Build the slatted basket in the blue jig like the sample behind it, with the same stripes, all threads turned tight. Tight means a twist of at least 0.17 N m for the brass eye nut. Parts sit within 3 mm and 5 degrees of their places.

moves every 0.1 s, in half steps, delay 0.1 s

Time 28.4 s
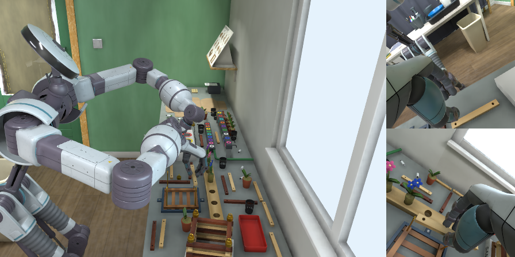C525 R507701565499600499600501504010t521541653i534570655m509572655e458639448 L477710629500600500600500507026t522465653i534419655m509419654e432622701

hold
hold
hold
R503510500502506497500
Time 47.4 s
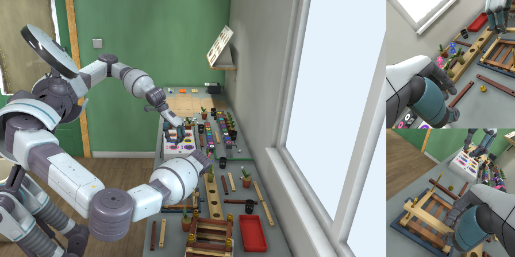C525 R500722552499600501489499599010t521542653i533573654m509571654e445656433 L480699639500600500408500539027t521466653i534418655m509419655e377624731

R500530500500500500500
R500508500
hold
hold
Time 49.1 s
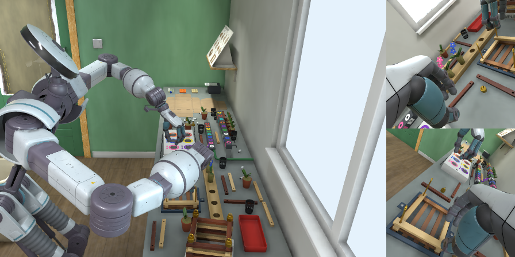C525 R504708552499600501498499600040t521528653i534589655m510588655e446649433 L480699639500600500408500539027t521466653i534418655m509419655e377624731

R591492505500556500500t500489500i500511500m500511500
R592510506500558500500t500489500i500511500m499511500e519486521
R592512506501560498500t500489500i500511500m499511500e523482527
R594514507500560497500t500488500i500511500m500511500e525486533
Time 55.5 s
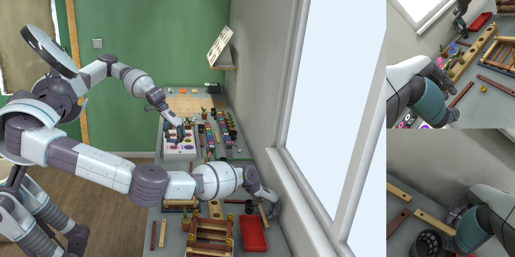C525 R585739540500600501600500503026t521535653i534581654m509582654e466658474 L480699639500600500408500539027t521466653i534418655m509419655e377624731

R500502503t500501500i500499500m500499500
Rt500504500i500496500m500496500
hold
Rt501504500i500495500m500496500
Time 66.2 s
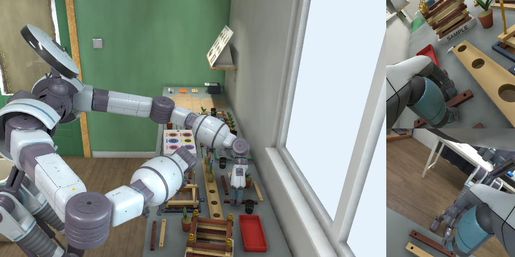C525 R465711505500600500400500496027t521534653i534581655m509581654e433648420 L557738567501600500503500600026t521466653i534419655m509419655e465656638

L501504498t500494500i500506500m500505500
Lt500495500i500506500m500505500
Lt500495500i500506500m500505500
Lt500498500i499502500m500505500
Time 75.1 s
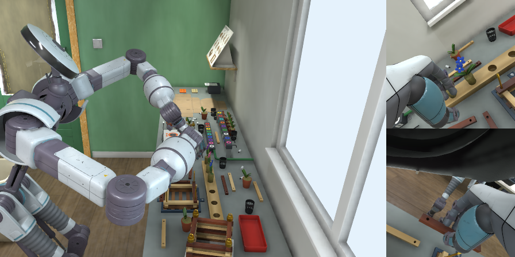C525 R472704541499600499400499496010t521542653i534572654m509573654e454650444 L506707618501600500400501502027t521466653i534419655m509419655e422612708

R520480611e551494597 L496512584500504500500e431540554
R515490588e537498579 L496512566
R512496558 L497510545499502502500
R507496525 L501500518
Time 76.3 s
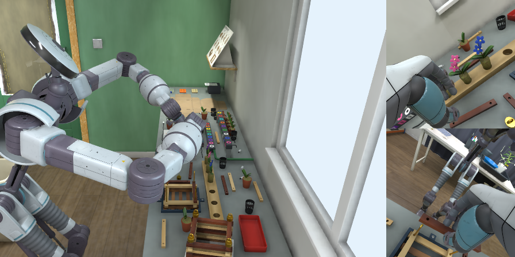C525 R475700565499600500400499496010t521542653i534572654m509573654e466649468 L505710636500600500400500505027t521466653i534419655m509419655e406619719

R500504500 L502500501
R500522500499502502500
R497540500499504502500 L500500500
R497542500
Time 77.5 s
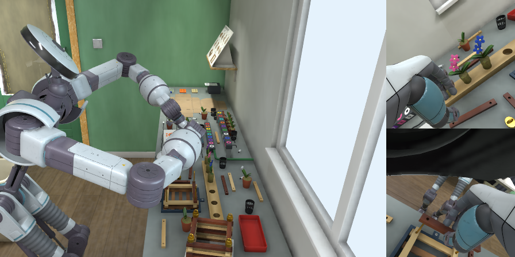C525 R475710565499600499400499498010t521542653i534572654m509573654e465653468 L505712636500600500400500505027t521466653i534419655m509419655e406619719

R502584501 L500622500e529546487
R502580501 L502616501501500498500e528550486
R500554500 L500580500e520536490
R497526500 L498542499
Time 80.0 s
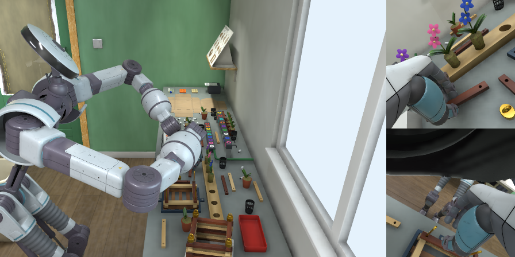C525 R475707557499600500400499498026t521534653i534582655m509581654e463652460 L505733636500600500400500505010t522459653i533428654m509428654e412629717

R500486436500498500500 L493400435500532500500e507442490
R498506432 L488422415500544503500
R502508432e472492450 L491436397502552501500
R501514434e472476450 L487458389500556500500
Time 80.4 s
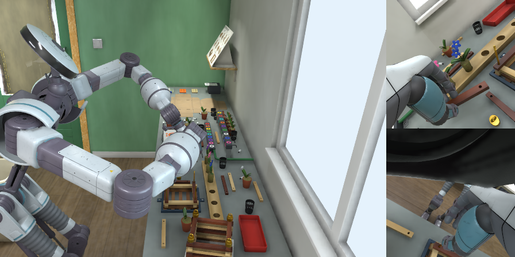C525 R475703544500600500400500497026t521534653i534582655m509581654e457650450 L503713623501600501404501527010t522459653i533428654m508428654e412618715

R501512434e473466453 L487468386499558502500
R500510436e471476454 L487470386499558502500
R498512434500498500500e469492455 L486472383499560502500
R500514433e466498455 L486476383499560502500
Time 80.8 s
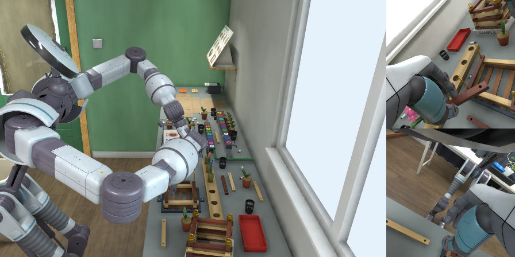C525 R475706530499600500400499497026t521534653i534582655m509581654e451644439 L501705599501600501423500564010t522459653i533428654m508428654e424608705

R502510432 L489478380497560500500
R501512434 L486486381497560500500
R501514434 L486494381499560502500
R500512436 L488496385499558502500e569550426
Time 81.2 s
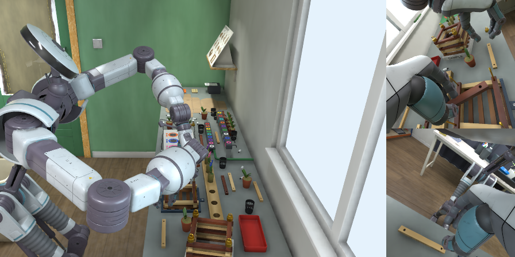C525 R475708515499600500400499496026t521534653i534582655m509581654e444645429 L498701574501600501458500591010t522459653i533428654m508428654e438606691

R499510447 L488498405499548502500e557544433
R500506463 L491498431497536500500e539536450
R500502483 L495498466497518500500e519526477
R500500497e498494499 L499498492e508510493
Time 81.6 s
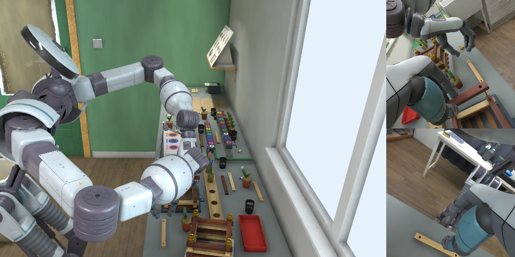C525 R476711504499600500400499496026t521534653i534582655m509581654e438645423 L496700554501600501493499600010t522459653i533428654m508428654e450614677

hold
hold
L498506499
hold
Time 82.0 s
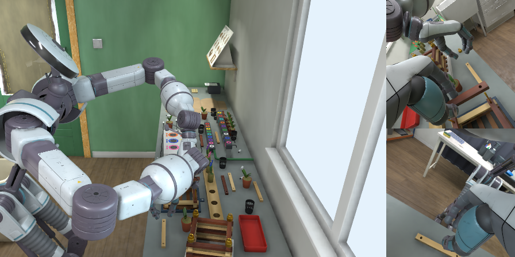C525 R476711503499600500400499496026t521534653i534582655m509581654e437644423 L496700553501600500495500600010t522459653i533428654m508428654e451616676

R501498498 L500500497
R500500497 L501500496
R500500497
hold
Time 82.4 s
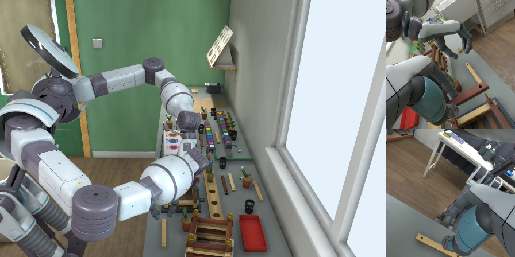C525 R476711503499600500400499496026t521534653i534582655m509581654e437644422 L496700552501600500495500600010t522459653i533428654m508428654e451616676

hold
L500504500500502500500
L498522499
L498540499500502503500
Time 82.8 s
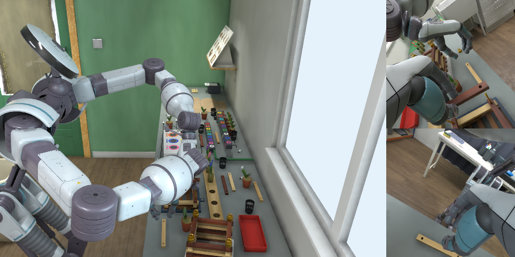C525 R476711503499600500400499496026t521534653i534582655m509581654e437644422 L496701552501600500496500600010t522459653i533428654m508428654e451616676

L498542499e505520496
L500530500e505510494
L500514500
Lt501478493m500510496
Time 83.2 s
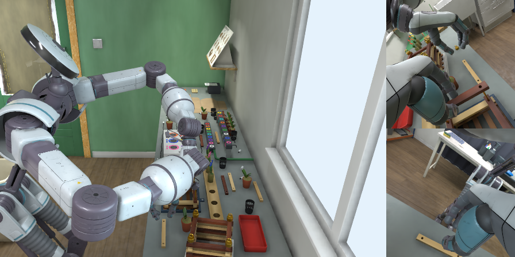C525 R476711503499600500400499496026t521534653i534582655m509581654e437644422 L496708552499600500496500600010t522459653i533428654m508428654e453620674

hold
hold
hold
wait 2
L500498503
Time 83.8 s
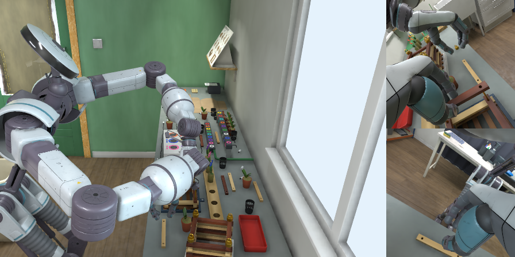C525 R476711503499600500400499496026t521534653i534582655m509581654e437644422 L496708552500600500496500600010t522459653i533428654m509428654e453620674

hold
hold
hold
L500530500
L500558500
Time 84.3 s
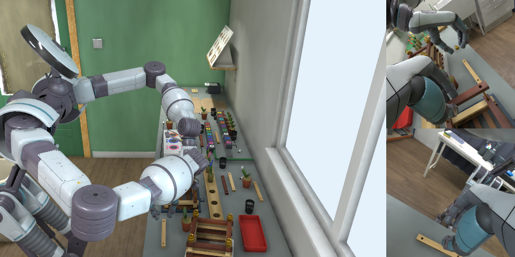C525 R476711503499600500400499496026t521534653i534582655m509581654e437644422 L496708552500600500496500600010t522459653i533428655m509428654e453620675

L500572500e506536495
L500566500e507528490
L500546500
L498524499
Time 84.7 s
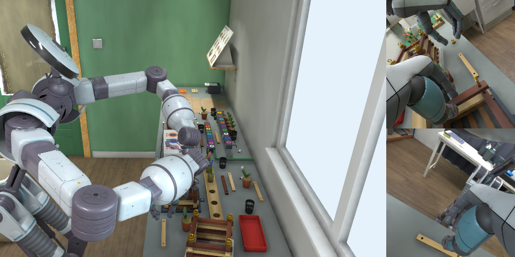C525 R476711503499600500400499496026t521534653i534582655m509581654e437644422 L496721552499600500496500600010t521459653i533428655m510428655e454627673

L500508500
R500500500
hold
hold
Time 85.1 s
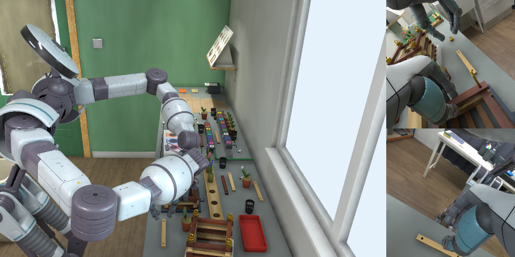C525 R476711503499600500400499496026t521534653i534582655m509581654e437644422 L496725552500600500496500600010t521459653i533428655m510428654e454629673

Lt501489497i499506498m499505498
L500500500t499500500i500501500m500501500
Lt500501500i500499500m500499500
hold
Lt500500499i500499500m500499500
L500496500i500499500m500499500
L500474500t500504500i500494500m500494500
L504444505t500509500i500490499m500489499e493470510
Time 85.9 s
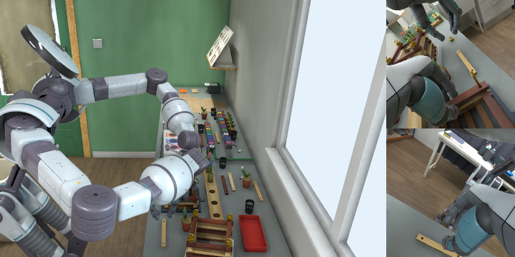C525 R476711503499600500400499496026t521534653i534582655m509581654e437644422 L496724552499600500496500600015t521461653i534426655m510426655e454629673

L519416519t500507501i500492500m500492500e486456519
L536402539t500503500e478464533
L560418564500498500500t500499500e477480535
L577444581e478496533
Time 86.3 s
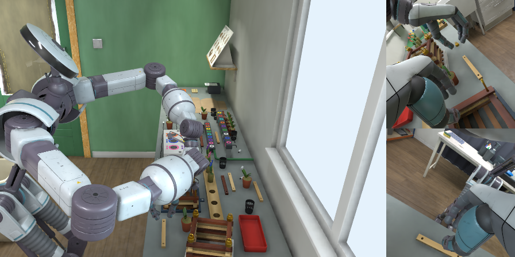C525 R476711502499600500400499496026t521534653i534582655m509581654e437644422 L500708556500600500496500600031t521469653i534417655m510417655e451622677

L588460589e482506529
R500502500500498500500 L590474591e486514522
L592476592500498500500e492514514
L592476592501498498500e499512504
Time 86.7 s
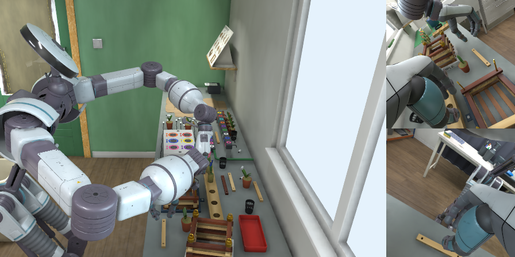C525 R476711503499600500400499495026t521534653i534582655m509581654e437644422 L517698575500600500495500600030t521467653i534417655m510417655e447623683

L590488593e505516496
L590504591e508518489
L583538583501498498500e512530484
L571568569e517544477
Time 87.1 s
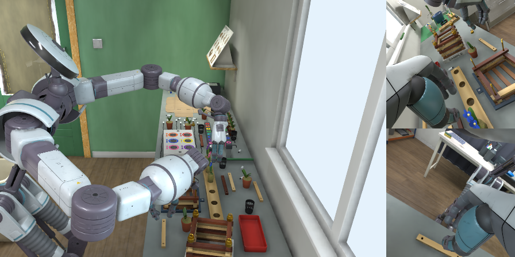C525 R476710503500600500400500495026t521534653i534582655m509581654e437644422 L536695595500600500495500600030t521467653i534417655m510417655e448627683

L552576551e514544478
L537558534
L517530517
L503510502
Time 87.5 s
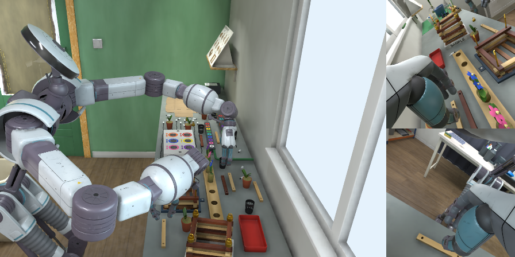C525 R476711503499600500400499495026t521534653i534582655m509581654e437644422 L548709608500600500494500600030t521467653i534417655m510417655e451635679

hold
hold
L500548500
L500594500e504544488
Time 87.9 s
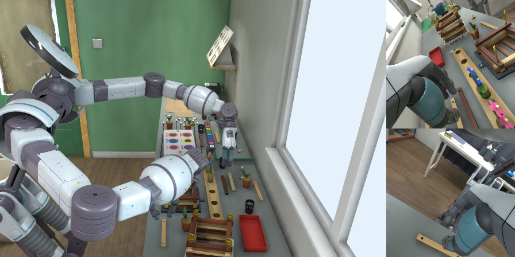C525 R476711503500600500400500495026t521534653i534582655m509581654e437644422 L548710608501600500494500600030t521467653i534417655m510417655e451636678

R502502501 L500618500502500501500e507554480
L501602498e504550481
L498576499e499540487
L498538499
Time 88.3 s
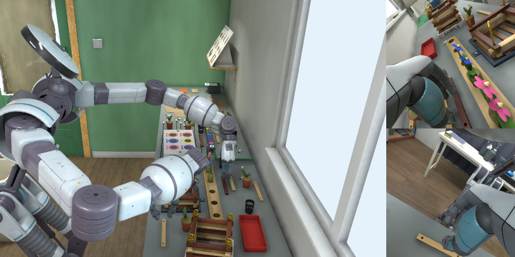C525 R476711503499600500400499495026t521534653i534582655m509581654e437644422 L548731608500600501494499600030t521467653i534417655m510417655e452647674

L499512502
hold
hold
hold
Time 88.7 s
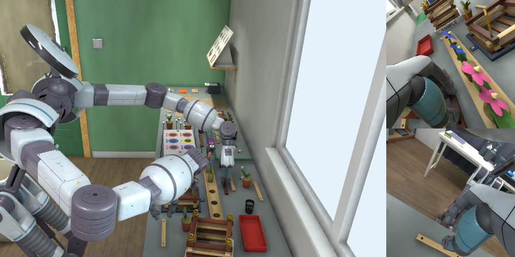C525 R476711503500600500400500495026t521534653i534582655m509581654e437644422 L548735608500600501494499600030t521467653i533417655m510417655e453649673

hold
L499506494
L501504486
L500504473
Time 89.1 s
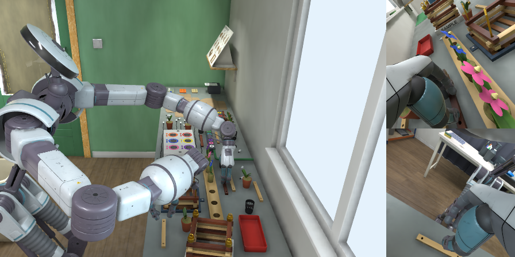C525 R476711503500600500400500495026t521534653i534582655m509581654e437644422 L548735608500600501494499600030t521467653i533417655m510417655e453649673

L502504460t501500501
L503504452
L501504451
L501504451
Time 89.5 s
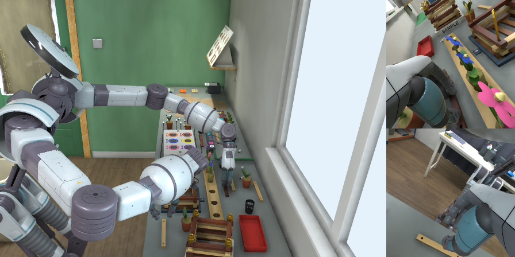C525 R476711503500600500400500495026t521534653i534582655m509581654e437644422 L549735600500600501494499600031t521469654i533417655m510417655e455650670

L501504448t500498500
L502504450t500497499
L502504450
L506504458
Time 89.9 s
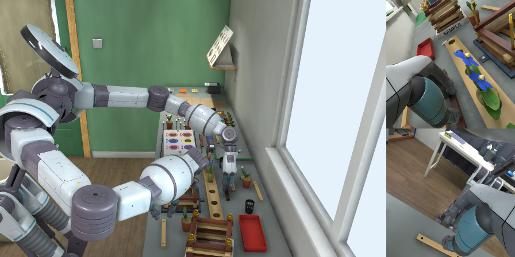C525 R476711503500600500400500495026t521534653i534582655m509581654e437644422 L549735590500600502494498600031t522468654i533417655m510417655e457651664

L515502469
L521502481
L523502492
L516502499
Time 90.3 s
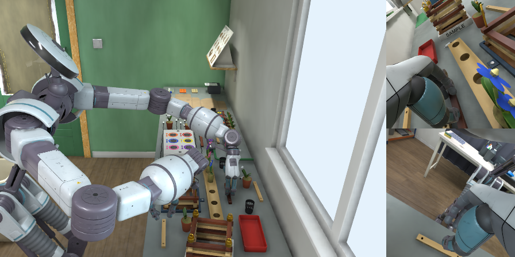C525 R476711503500600500400500495026t521534653i534582655m509581654e437644422 L552735583500600501494499600029t522466653i533417655m510417655e460652658

hold
Lt499501500
hold
L500500500m500501500
L500484500t500498499i500502499m499502499
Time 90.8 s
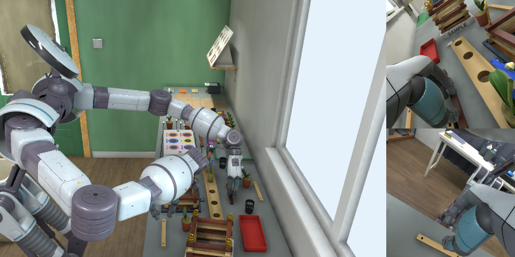C525 R476711503500600500400500495026t521534653i534582655m509581654e437644422 L554735583500600501494499600029t521466653i533417655m510417655e460653656

L502460501t501491498i500505499m499505498
L501442498500486500500t501486497i499507499m499507498
L500440497500468500500t501484496i499508498m500507498e486448547
L497452498500454500500t499505501i500498500m500498501e484442553
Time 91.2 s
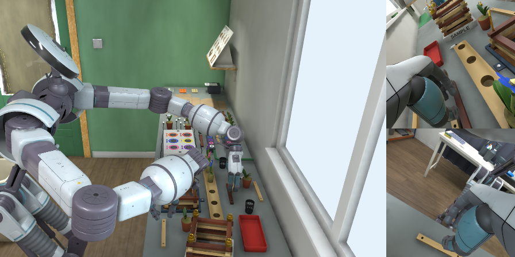C525 R476711503499600500400499495026t521534653i534582655m509581654e437644422 L555728583500600501490499600017t522459651i533422654m509421653e460649659

L498468496498444499500t499512503i501494501m501495502e483440550
L498480493498442499500i501494502e484434538
L498482493498442499500m500498501
L498482493500446500500
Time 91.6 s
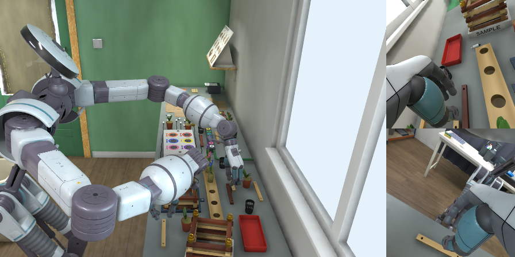C525 R476711503499600500400499495026t521534653i534582655m509581654e437644422 L554721582500600501453499588024t521464653i534419654m509419654e457636668

L495488494500452500500
L496486495498454499500e504406474
L498486496500454500500e505414466
L498486496500456500500e501446478
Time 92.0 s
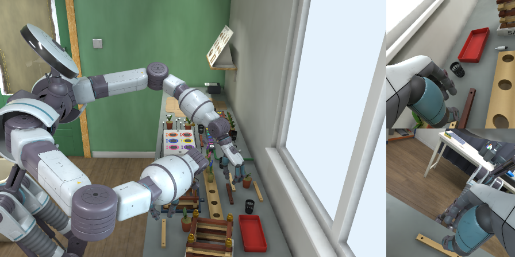C525 R476711503499600500400499495026t521534653i534582655m509581654e437644422 L553717581501600501424500565026t521465653i534419655m509419655e457617667

L498486496500454500500e500484493
L498486496500448500500e501496496
L502480494501442498500e505494486
L496488492500440500500e510490473
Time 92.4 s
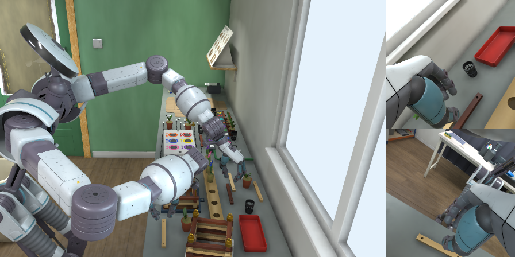C525 R476710503500600500400500495026t521534653i534582655m509581654e437643422 L553713580500600500406500535026t521465653i534419655m509419655e457610664

L497484490500442500500
L502476494501454498500
L497496498502468501500
L498498499502484501500
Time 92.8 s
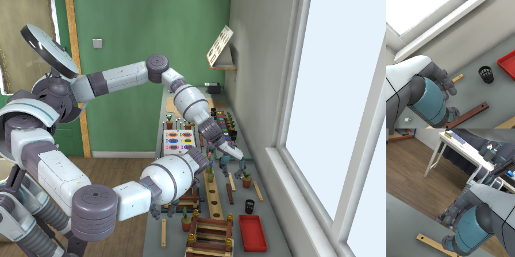C525 R476711502499600500400499495026t521534653i534582655m509581654e437644422 L553710579501600500400501496026t521465653i534419655m509419655e458608659

hold
L500500500
hold
L501514498500502500500
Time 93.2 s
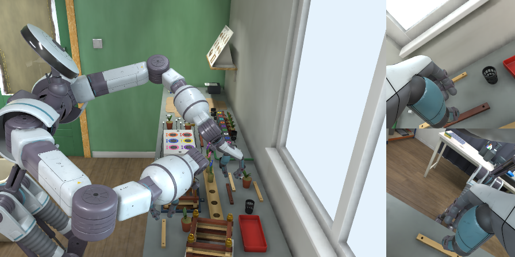C525 R476711503499600500400499495026t521534653i534582655m509581654e437644422 L553710579500600500401500489026t521465653i534419655m509419655e459608657

L506558499500510500500e508532496
L506602502500514500500e514558491
L506624502e513594499
L504608501e509596501
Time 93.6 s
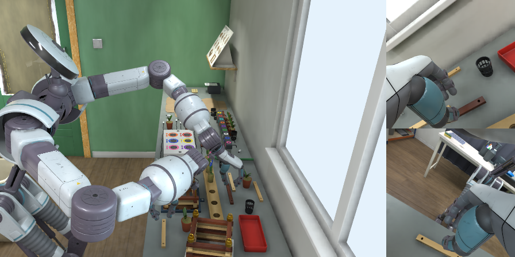C525 R476711503500600500400500495026t521534653i534582655m509581654e437645422 L553724579500600501400500496026t521465653i534419655m509419655e461615656

L496578502
L498534499
hold
L497504500
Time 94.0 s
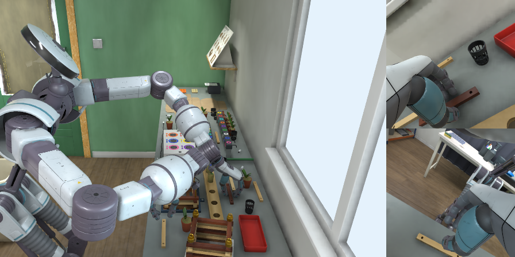C525 R476711503500600500400500495026t521534653i534582655m509581654e437644422 L554738579500600501400500496026t521465653i534419655m509419655e462629656

hold
hold
hold
Lt500499500i500501500m500501500
Lt500495500i500505500m500504500
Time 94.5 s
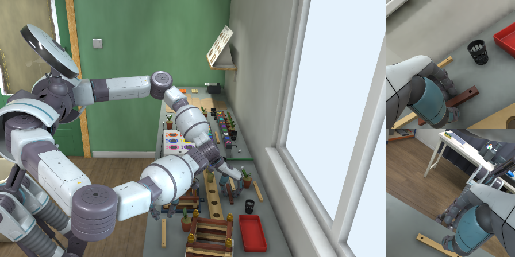C525 R476711503499600500400499495026t521534653i534582655m509581654e437644422 L554738579501600500400501496026t521466653i534419655m509419655e462629656

Li500506500m500505500
L502502501t500495500i500506500m500505500
Lt500496500i500506500m500505500
Lt500496500i500506500m500505500
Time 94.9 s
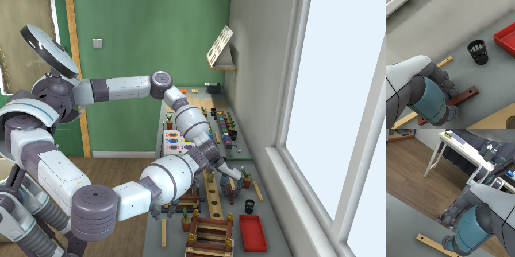C525 R476711503500600500400500495026t521534653i534582655m509581654e437644422 L554738579500600501400501496017t522461653i534424655m509424655e462629656

Lt499500500i500504500m500505500
Lt500495499i499503499m500502499
Lt501486496i499506497m500505497
Lt502477492i498510496m499508495
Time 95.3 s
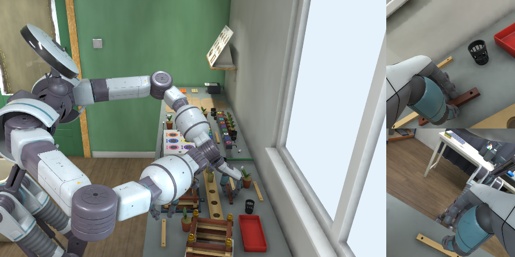C525 R476711503500600500400500495026t521534653i534582655m509581654e437644422 L554738579501600500400501496013t521461654i534428655m509428655e462629656

Lt503475491i498511496m499510495
L500498500i498512496
L500476500t503477492
L498446499500502500500m499511495e495464511
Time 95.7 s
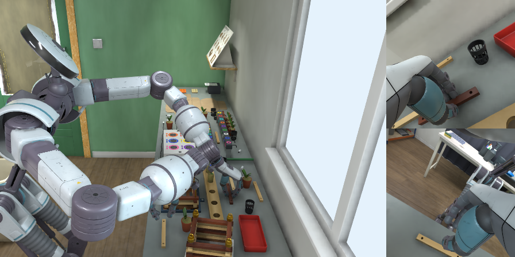C525 R476711503499600500400499495026t521534653i534582655m509581654e437644422 L554738579500600501400500496010t521459653i534428655m509427654e462629656

L486416499500510500500e487442525
L470400503500520500500e477432542
L455400507500532500500e467430555
L442412507500540500500e461440563
